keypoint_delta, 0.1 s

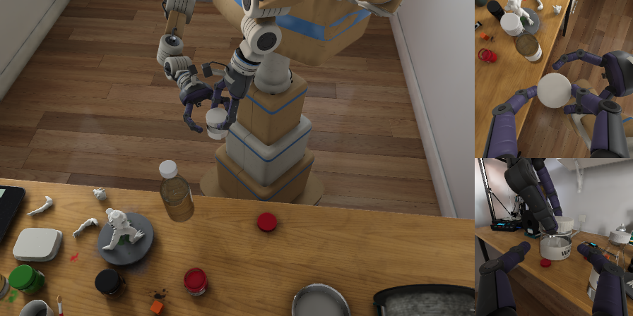R -60 663 578, 48 0 -87, -87 0 -48, 75, tips 0 -46 146, 0 46 146. L -49 619 559, -40 91 -12, -29 0 96, 45, tips 0 32 145, 0 -30 146. Camera 882, 0 82 57, 100 0 0

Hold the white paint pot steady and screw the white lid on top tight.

R500500500496500498504500502t500500500i500500500 L512501478504500486495500514t500465486i500549474
